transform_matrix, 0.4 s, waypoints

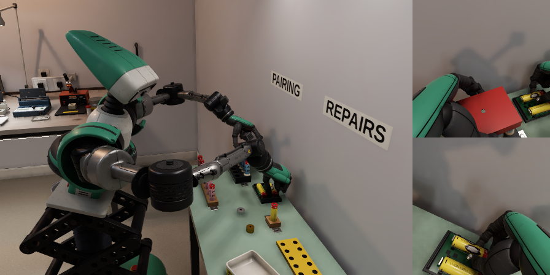R 641 -105 826, -2 20 -98, 100 9 0, 4, tips 15 32 124, 16 59 125, 7 44 68, -10 40 60, -21 40 54. L 576 60 909, 8 -53 -85, -99 -14 -1, 66, tips 16 -7 124, 23 -88 125, 6 -88 125, -10 -43 56, -22 -42 51. Base. Camera 368 -998 1402, 5 92 -39, 100 -5 -1
right matrix: -0.087 0.996 -0.020 0.641 0.975 0.089 0.204 -0.105 0.205 -0.001 -0.979 0.826; gripper: 0.004; thumb: 0.015 0.032 0.124; index: 0.016 0.059 0.125; middle: 0.007 0.044 0.068; ring: -0.010 0.040 0.060; little: -0.021 0.040 0.054
left matrix: 0.110 -0.991 0.082 0.576 -0.838 -0.137 -0.528 0.060 0.534 -0.011 -0.845 0.909; gripper: 0.066; thumb: 0.016 -0.007 0.124; index: 0.023 -0.088 0.125; middle: 0.006 -0.088 0.125; ring: -0.010 -0.043 0.056; little: -0.022 -0.042 0.051
base: 0.000 0.000 0.000

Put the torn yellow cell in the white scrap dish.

right matrix: -0.087 0.996 -0.019 0.640 0.975 0.090 0.204 -0.105 0.205 -0.001 -0.979 0.830; gripper: 0.000; thumb: 0.017 0.051 0.118; index: 0.019 0.042 0.118; middle: 0.007 0.044 0.063; ring: -0.010 0.041 0.057; little: -0.021 0.041 0.051
left matrix: 0.110 -0.991 0.082 0.576 -0.838 -0.137 -0.528 0.060 0.535 -0.011 -0.845 0.909; gripper: 0.051; thumb: 0.017 -0.026 0.123; index: 0.023 -0.078 0.125; middle: 0.007 -0.079 0.124; little: -0.021 -0.042 0.050
